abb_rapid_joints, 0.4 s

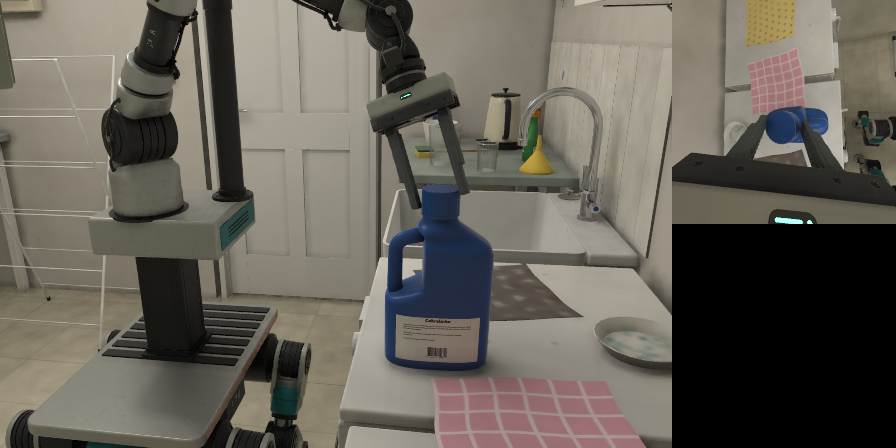R joints -56 27 29 92 -39 48 114, 221 579 278, 33 31 -89, -15 -92 -37, 64. Torso joints 249. Camera 1060 571 504, -94 -17 -31, -17 99 -2
MoveAbsJ [-55.6,26.6,28.9,92.2,-38.8,47.9,114.4], vmax, fine, tool0;
g_MoveTo 64.1;
Set_torso [249.0];

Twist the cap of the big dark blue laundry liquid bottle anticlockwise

MoveAbsJ [-38.7,29.2,42.6,95.1,-30.9,40.6,73.9], vmax, fine, tool0;
g_MoveTo 42.2;
Set_torso [247.8];
